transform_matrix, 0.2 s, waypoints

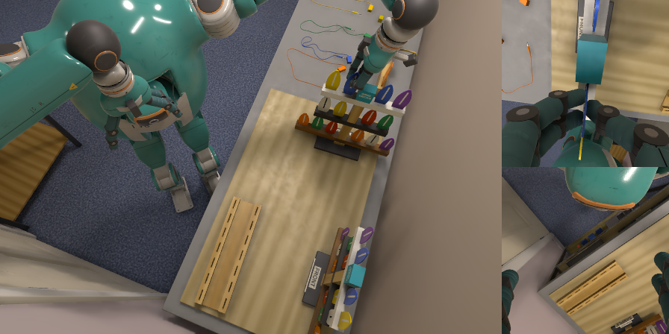R 263 -16 380, 0 0 -100, -19 98 0, 126, tips 0 -75 146, 12 74 147, -12 74 147. L 317 482 330, -15 -10 -98, 76 -65 -5, 0, tips 0 7 145, 12 -6 147, -12 -7 146. Base. Camera 664 57 985, -34 15 -93, 41 91 -1
right matrix: -0.982 -0.191 -0.002 0.263 -0.191 0.982 0.000 -0.016 0.002 0.000 -1.000 0.380; gripper: 0.126; thumb: 0.000 -0.075 0.146; index: 0.012 0.074 0.147; middle: -0.012 0.074 0.147
left matrix: 0.638 0.755 -0.151 0.317 0.750 -0.653 -0.099 0.482 -0.173 -0.050 -0.984 0.330; gripper: 0.000; thumb: 0.000 0.007 0.145; index: 0.012 -0.006 0.147; middle: -0.012 -0.007 0.146
base: 0.000 0.000 0.000

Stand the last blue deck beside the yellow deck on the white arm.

left matrix: 0.638 0.755 -0.150 0.317 0.750 -0.654 -0.099 0.482 -0.173 -0.050 -0.984 0.324; thumb: 0.000 -0.005 0.139; index: 0.012 0.004 0.142; middle: -0.012 0.001 0.143
